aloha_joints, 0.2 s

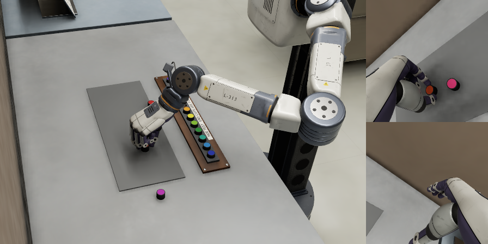R joints 99 26 -68 87 -116 97 -126, 626 -94 336, 0 0 -100, 100 0 0, 96, tips 15 -12 123, 21 106 124, 4 106 125, -13 107 122, -28 104 102. L joints 51 57 -60 108 43 -67 50, 578 272 26, 0 0 -100, -100 0 0, 9, tips 15 -30 125, 16 -63 126, 6 -44 74, -10 -40 66, -22 -39 59. Torso joints 688. Camera 842 1191 887, -29 -72 -63, -94 33 5
[0.896, 0.990, -1.040, 1.879, 0.742, -1.173, 0.864, 0.09, 0.015, -0.030, 0.125, 0.016, -0.063, 0.126, 0.006, -0.044, 0.074, -0.010, -0.040, 0.066, -0.022, -0.039, 0.059, 1.729, 0.451, -1.180, 1.510, -2.018, 1.692, -2.197, 1.00, 0.015, -0.012, 0.123, 0.021, 0.106, 0.124, 0.004, 0.106, 0.125, -0.013, 0.107, 0.122, -0.028, 0.104, 0.102, 0.688]

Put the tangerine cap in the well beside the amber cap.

[0.898, 0.991, -1.039, 1.881, 0.744, -1.177, 0.864, 0.00, 0.015, -0.036, 0.122, 0.017, -0.054, 0.123, 0.006, -0.044, 0.072, -0.010, -0.040, 0.064, -0.021, -0.039, 0.057, 1.729, 0.451, -1.180, 1.510, -2.018, 1.692, -2.197, 1.00, 0.015, -0.012, 0.123, 0.021, 0.106, 0.124, 0.004, 0.106, 0.125, -0.013, 0.107, 0.122, -0.028, 0.104, 0.102, 0.688]
